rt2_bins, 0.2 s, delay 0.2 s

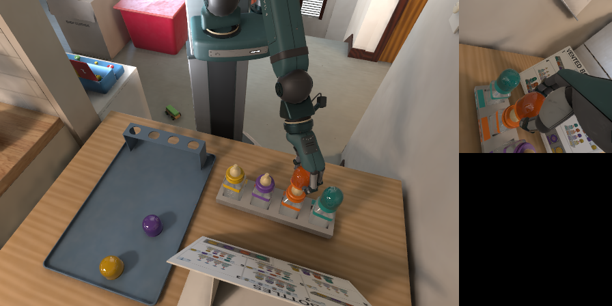R 655 133 209, 0 0 -100, 98 19 0, 47, tips 15 15 124, 21 77 125, 4 76 125. Base. Camera 1001 -118 812, -59 10 -80, 14 99 2

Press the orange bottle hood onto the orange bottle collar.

0 128 128 109 128 127 128 168 128 128 128 128 128 128 128 128 128 128 128 128
